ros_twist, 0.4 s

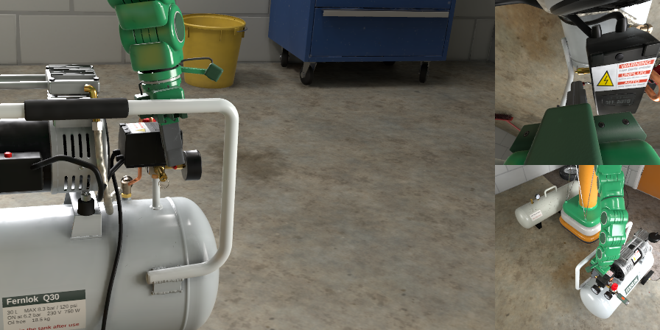R 583 -564 418, -13 -17 -98, 99 0 -13, 0. Camera -564 -289 884, 88 -31 -37, -31 -95 7

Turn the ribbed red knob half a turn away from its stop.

twist: {linear: {x: 0.008, y: -0.001, z: 0.059}, angular: {x: 0.00, y: 0.00, z: 0.00}}
gripper: {position: 0.000}
